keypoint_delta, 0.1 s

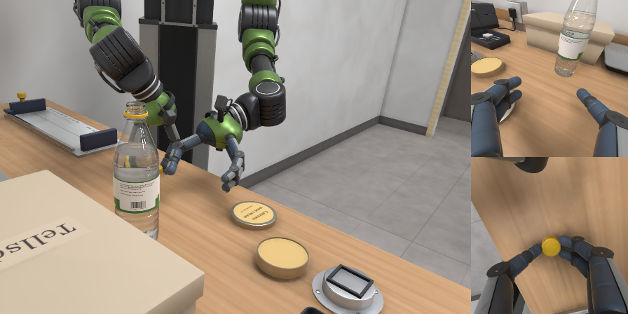R -138 341 746, 5 99 -10, -79 -2 -62, 24, tips 0 -19 145, 12 22 146, -12 21 146. L -38 296 621, -26 41 -88, -96 -1 28, 86, tips 0 52 145, 12 -51 146, -12 -51 146. Camera 359, 3 38 92, 100 -8 0

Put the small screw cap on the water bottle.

R500492499488499491512500510t500508498i500494498m500496499 L499500499496497500505498497t500500500i500500500m500500500
